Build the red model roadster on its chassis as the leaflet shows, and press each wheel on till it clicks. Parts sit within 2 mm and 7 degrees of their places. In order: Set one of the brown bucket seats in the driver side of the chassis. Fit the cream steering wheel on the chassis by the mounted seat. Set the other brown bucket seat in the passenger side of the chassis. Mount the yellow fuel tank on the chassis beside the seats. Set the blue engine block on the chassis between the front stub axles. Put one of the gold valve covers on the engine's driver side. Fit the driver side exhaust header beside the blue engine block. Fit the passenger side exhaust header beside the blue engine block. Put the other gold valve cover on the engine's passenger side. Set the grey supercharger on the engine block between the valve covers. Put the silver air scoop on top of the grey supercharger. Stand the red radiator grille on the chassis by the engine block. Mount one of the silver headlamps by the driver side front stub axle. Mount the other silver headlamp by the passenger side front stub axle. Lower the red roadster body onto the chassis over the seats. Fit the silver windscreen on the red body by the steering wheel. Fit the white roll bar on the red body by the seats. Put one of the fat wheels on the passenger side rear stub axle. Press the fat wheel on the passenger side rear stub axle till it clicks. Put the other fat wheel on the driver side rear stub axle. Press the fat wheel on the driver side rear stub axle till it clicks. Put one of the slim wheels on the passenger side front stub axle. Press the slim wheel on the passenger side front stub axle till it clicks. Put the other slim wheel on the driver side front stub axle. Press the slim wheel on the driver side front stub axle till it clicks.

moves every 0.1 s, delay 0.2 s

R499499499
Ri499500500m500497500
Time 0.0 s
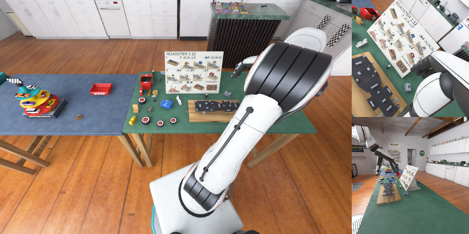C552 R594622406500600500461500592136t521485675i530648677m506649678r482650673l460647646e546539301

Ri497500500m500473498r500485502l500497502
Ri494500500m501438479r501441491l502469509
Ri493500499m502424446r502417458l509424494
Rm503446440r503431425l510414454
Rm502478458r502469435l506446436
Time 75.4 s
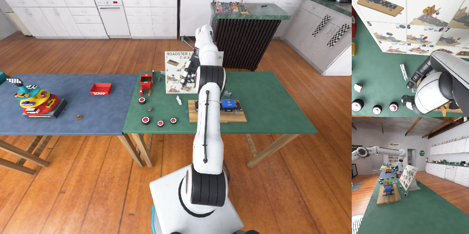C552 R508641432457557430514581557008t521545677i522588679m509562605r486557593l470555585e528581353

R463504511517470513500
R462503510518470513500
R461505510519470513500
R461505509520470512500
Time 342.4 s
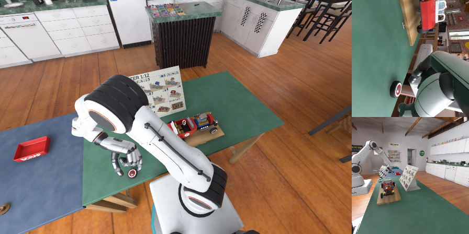C552 R442672300519570431596500527039t521525677i522608678m509562606r486557594l469555585e469554300

R502499500
R503499500
hold
hold
hold
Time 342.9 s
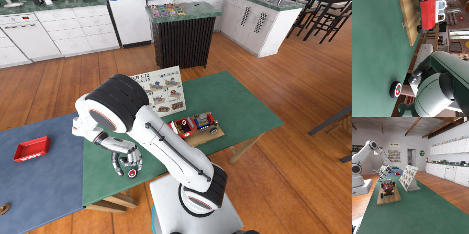C552 R442672300519570431596501527039t521525677i522608678m509562606r486557594l469555585e469554300

R501508500
R501517500500501499500
R500517500
R501512499t501503500i500498500
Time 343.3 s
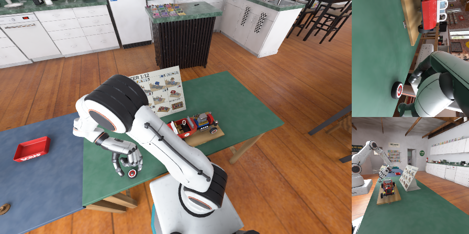C552 R442676301519570431597499526039t521525677i522608678m509562606r486557594l469555585e467556301

R502507499t501505500i500495500
R501504500t500505500
Rt500505500i500495500
Rt500504500i500495500
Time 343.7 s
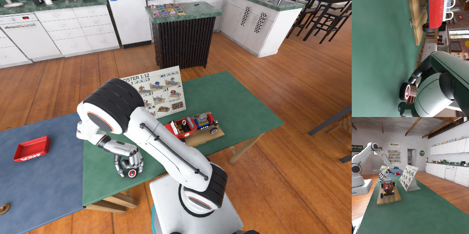C552 R442680300519570431597500526032t522529677i522603678m509562605r486557594l469555585e465558302

Rt500504500
Rt500504500i500495500
Rt500504500i500495500
Rt500503499i500497499r500500499
Rt501510498i501490498m500500496r500500496l501500497
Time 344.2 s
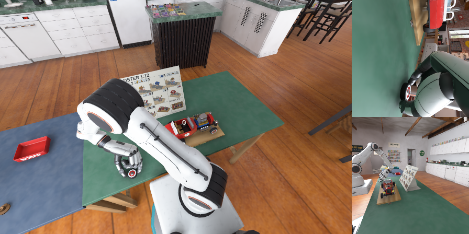C552 R442680301519570431597500526026t521533677i522599678m509562605r486557594l469555585e465558302

Rt501518496i502483496m500499495l501501496
R502498500t501519495i502481495r500500496
R506491504498501502500t501520495i502481495m500500495r500500496l501501496
R511484510494501504500i502480495m500500495r500500496
R519478519488501508500r500501496l501501497
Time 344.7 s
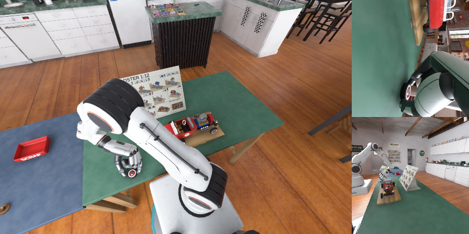C552 R442679301518569430597500526023t521535676i522597678m509561601r486557590l470556581e467557302

R526474526483500512500m500500496r500501496l500501497
R531469531480494517500m500500496r500501496l500501497
R531464532481487522500
R531462532483482524500m500501497r499501496l500501497
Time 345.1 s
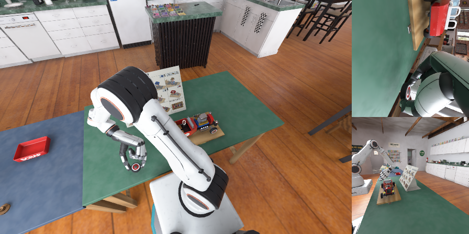C552 R451668309509556418595520524023t521535676i521597678m509561595r486558585l470558576e479551308

R531462531485479524500
R532464531486478521500m500502498r499502498l500501498
R535464534486479520500
R537467535485483519500m500502498r500502499
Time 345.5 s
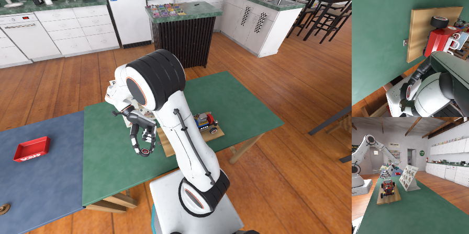C552 R464651323516538409573558536024t521535676i521597678m509562591r486559580l469559573e493543307

R539469536485485518500
R540473537484488519500
R539476538484490520500
R538482541484492524500
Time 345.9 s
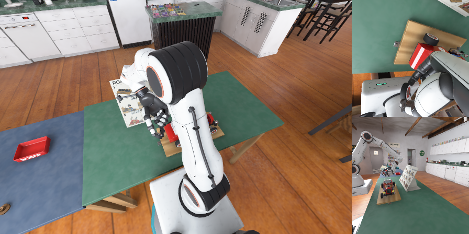C552 R481636338529524407543583535025t521535676i521597678m509564589r486561580l469559573e502542311

R536488542485494527500
R536496544487495531500
R535502544490496533500
R535508543494495535500
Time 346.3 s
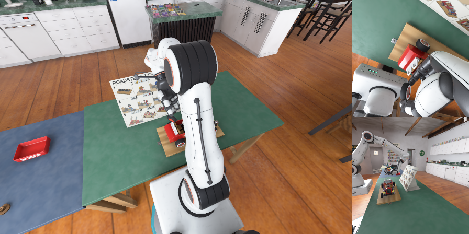C552 R497629356532515406505598517025t521535676i521597678m509564589r486561580l469559573e510547324

R534513541498495536500
R535517539502494536500
R536521537505492535500
R535525533508491534500
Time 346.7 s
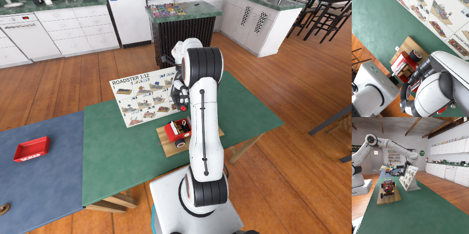C552 R514635378529527408446584508025t521535676i521597678m509564589r486561580l469559573e521559338

R535528530511489533500
R534530526515486531500
R531531522516484528500
R526531517516481524500
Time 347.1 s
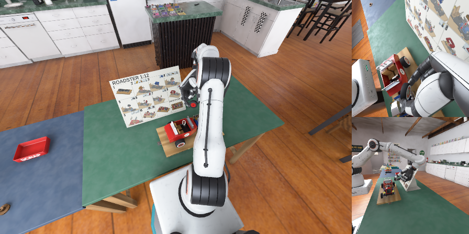C552 R528646391524550417415552507025t521535676i521597678m509564589r486561580l469559573e533571347

R520531512515479519500
R513530505510479513500
R507527498503481507500
R502523494498484502500
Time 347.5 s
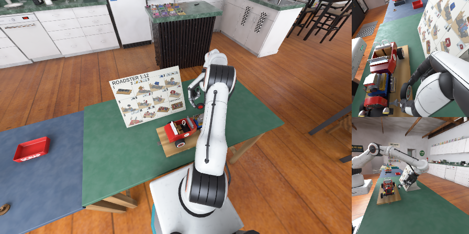C552 R538661399524575438403521488025t521535676i521597678m509564589r486561580l469559573e537579351

R499518492496488498500
R498513492495492497500
R499508492496495497500
R501504493498498498500
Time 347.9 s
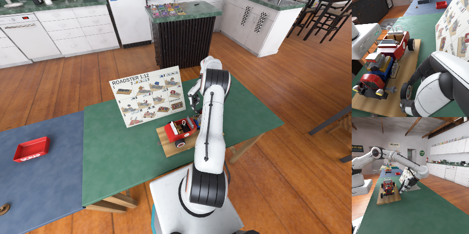C552 R540671397535573442407517466025t521535676i521597678m509564589r486561580l469559573e534585354

R501500494
R501499496
hold
hold
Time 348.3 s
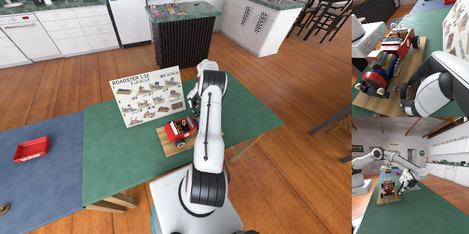C552 R541672395538571441409518463025t521535676i521597678m509564589r486561580l469559573e534584354

hold
hold
R499499498
R498499498
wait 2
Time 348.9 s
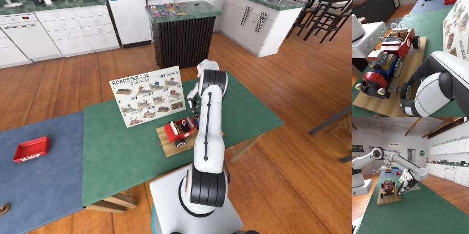C552 R541672394538571441409518463025t521535676i521597678m509564589r486561580l469559573e534584354

R500499498
hold
hold
R501498497
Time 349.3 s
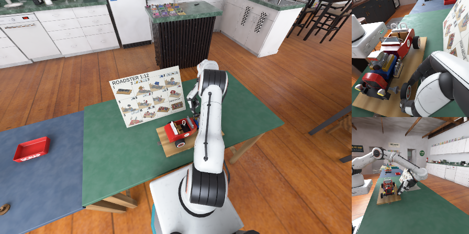C552 R540672394538571441409518463025t521535676i521597678m509564589r486561580l469559573e533584354

R502498495
R502498494
R502499494
R502499494
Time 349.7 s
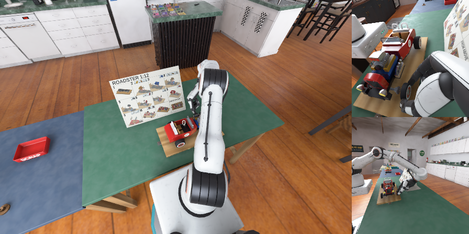C552 R541672393538571441409518463025t521535676i521597678m509564589r486561580l469559573e534582353

R502499494
R501499494
R502499494
R502499494
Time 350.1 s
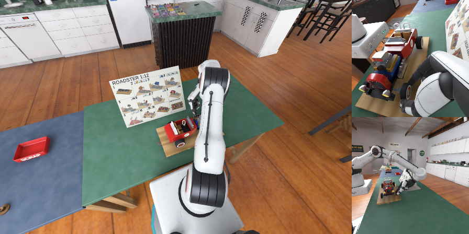C552 R542672391538571441409518463025t521535676i521597678m509564589r486561580l469559573e534580352

R502499494
R500499499
hold
hold
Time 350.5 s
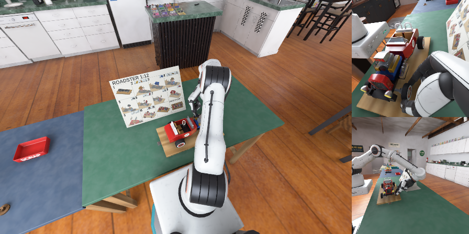C552 R542672390538571441409518464025t520535676i521597678m509564589r486561580l469559573e534579352

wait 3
Rt502518496i503481495
Rt501509498i502491498
Rt500499500i500500501
Ri500501500
Rt500499500i500501500
R500500498t500498500i500502499
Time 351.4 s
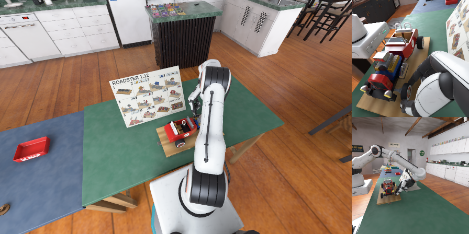C552 R542672390538571441409518464027t520533676i521599678m509564589r486561580l469559573e534579352

Rt500497500i500503500
Rt501494500i500506500m500498507r500498505l500500503
Rt501496500m500499508l500499505
Rm500499508r500496507l502496506
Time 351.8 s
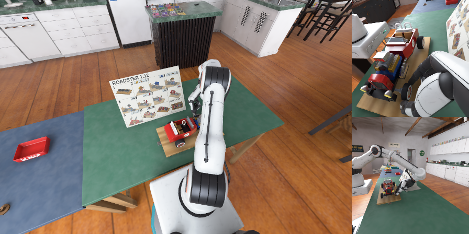C552 R542672390538571441409518463031t520531676i521602678m509564589r486561580l469559573e534579352

Rm499500508r500499508l501497507
R499499502m499499507r500499506l500500504
R497500507t501500500i501499500m500499507r500500506l500500505
R495500510t501506500i501493500
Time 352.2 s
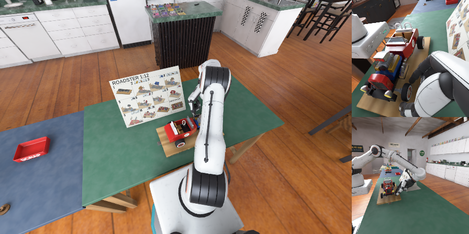C552 R542672390538571441409518463035t521528676i521606678m509562602r486557591l469556582e534580352

R495500511500500501500t500511500i500488500m500500502
R496500507t500511500i500488500
R498500502500500500500t500509500i500488500
Rt500509501i500495500
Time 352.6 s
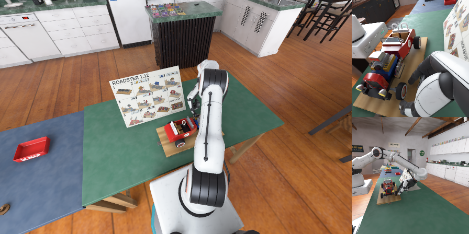C552 R540673395537571440409517463023t521535676i522598678m509561605r486557594l470556585e534585354

R500499499i500495500
Rt500503500i500495500
Ri500498500
Rt501506498i501494498m500500499r500501499l501500499
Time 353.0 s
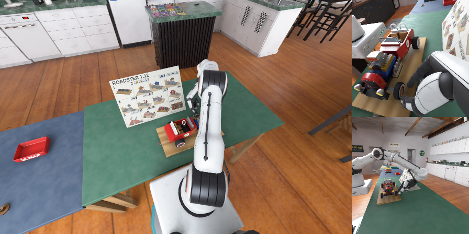C552 R540673395537571440409518464009t521545677i522589678m509561605r486557594l470556585e534585355

Rt500502500i500498500m500501500r500501500l501500500
Rt500504499i500495499m500500499r500500499
Rt500509497i501490497m500500496r500500496l500500497
Rt500500501i500501500m500500501r499500500l500500501
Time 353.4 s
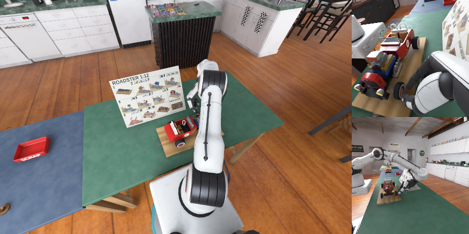C552 R540673395537571440409518464003t522548676i522584678m509562605r486557594l470556584e534585355

Rt500502500i500498500m499500500r499500500l500500499
R501499497t501507498i501493498m500500497r500501497l500501498
R502499494t500497501i499504501m500500501r500500501l500500501
R503499492
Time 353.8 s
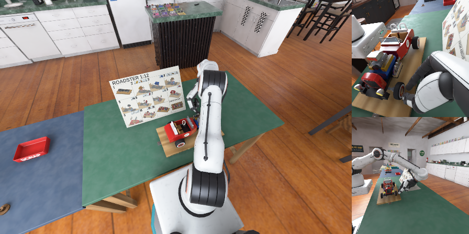C552 R540673395537571440409518464000t522552676i523580677m508562604r485557592l470556583e534584354

R503499491m500500503l500500502
R504499489t500495501i499508502r500500501l501500501
R504500487i498508503
R504500486t501496501i498509503
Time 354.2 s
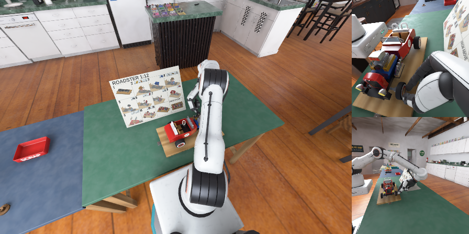C552 R541672393537572441409518463000t520551676i523579676m509562605r486557594l469556584e534581352

Rt502497501i498511503
Rt501499500i498512503
Rt500501500i498513503
Ri498514503
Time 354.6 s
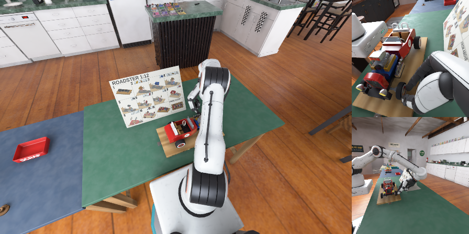C552 R541672392537573442408518464003t521546677i523580677m509562605r486557594l470556585e534580351

R502502489496499499500t500496500i497520503
R500502494495499499500t500490499i497528502
R497502498t500484500i497537501
R495502503496499499500t500482500i499542499
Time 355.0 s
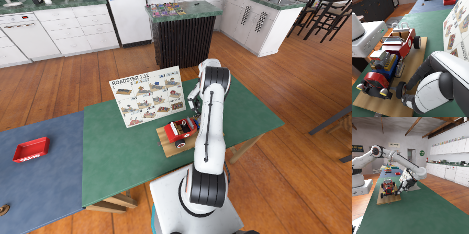C552 R542672393537572442409518464006t521545677i523582677m509562605r486557594l470556585e534582352

R496501506i500510499
Ri501492500
Ri501485501
hold
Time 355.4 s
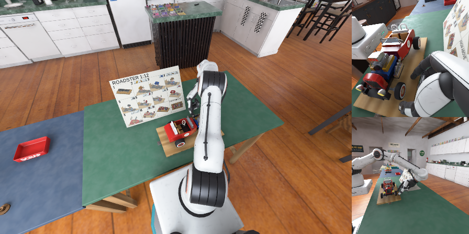C552 R540673395538569439409517463043t521526677i521620677m509562605r486557594l470556585e533587355

hold
R500499500
R499497501
R497491504
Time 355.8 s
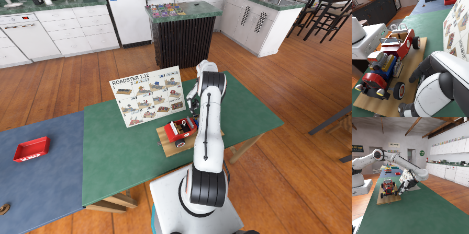C552 R540672395539569439409518462039t521525677i522608678m509562605r486557594l470556585e533587355

R496483507
R497471506
R499463502
R501464497
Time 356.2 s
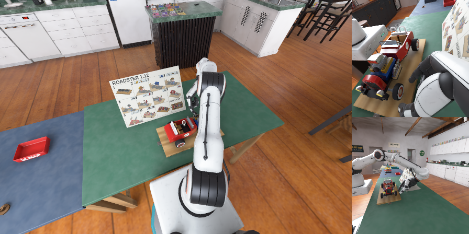C552 R539667397538569439409517462039t521525677i522608678m509562605r486557594l470556585e533586355

R502471493
R502482492
R501492494
R501498496
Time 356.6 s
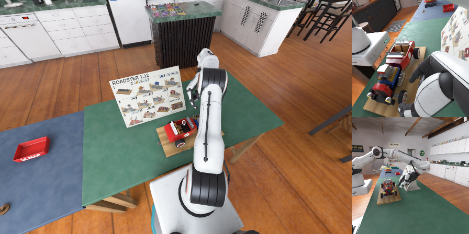C552 R539653397538570440409518463039t521525677i522608678m509562605r486557594l470556585e533580352

R500499497
hold
hold
hold
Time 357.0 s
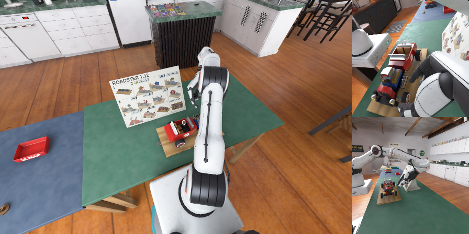C552 R540652395538569439409518463039t521525677i522608678m509562605r486557594l470556585e533579352

hold
hold
hold
hold
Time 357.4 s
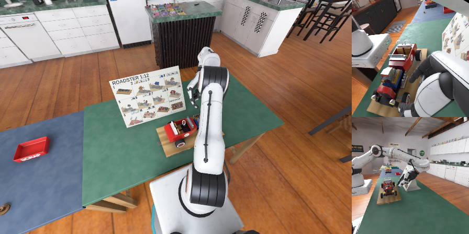C552 R540652395538569439409518463039t521525677i522608678m509562605r486557594l470556585e533579352

hold
hold
hold
hold
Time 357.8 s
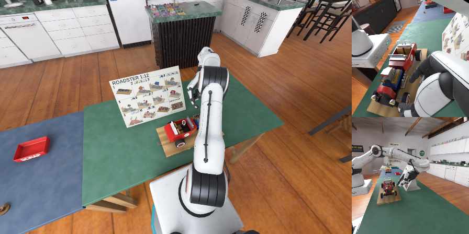C552 R540652395538569439409518463039t521525677i522608678m509562605r486557594l470556585e533579352

done
